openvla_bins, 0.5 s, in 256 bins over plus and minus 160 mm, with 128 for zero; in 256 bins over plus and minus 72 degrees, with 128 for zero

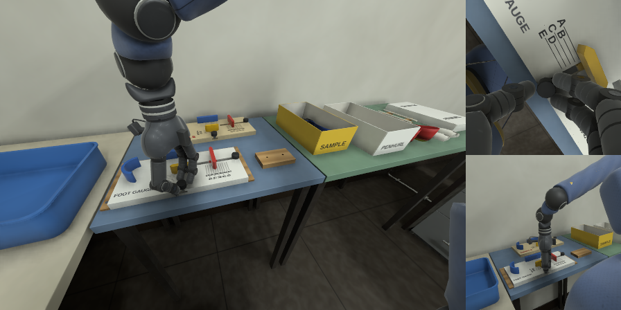R -137 69 399, 0 81 59, 32 -56 77, 20, tips 0 -22 176, 15 21 178, -15 20 178. Base. Camera 336, 0 -81 -59

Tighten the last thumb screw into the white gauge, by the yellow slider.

129 129 128 128 124 125 0 128 146 120 128 114 123 128 114 122 128 128 128
